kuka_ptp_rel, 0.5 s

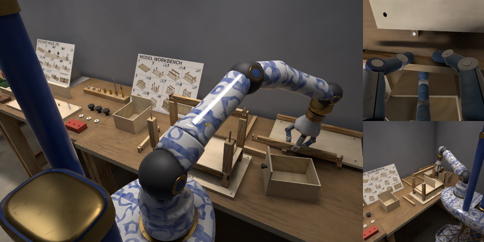R joints 12 62 -39 63 46 75 68, 576 -258 78, 1 21 -98, -51 -84 -18, 27, tips 0 -27 147, 24 11 147, -9 5 146. Torso joints 578. Base. Camera -235 -235 697, 71 42 -56, 49 -87 -5

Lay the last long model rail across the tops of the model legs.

PTP_REL {A1 -7.90, A2 -16.70, A3 -4.42, A4 9.97, A5 -6.60, A6 6.24, A7 3.14}
GRIP(11.8)
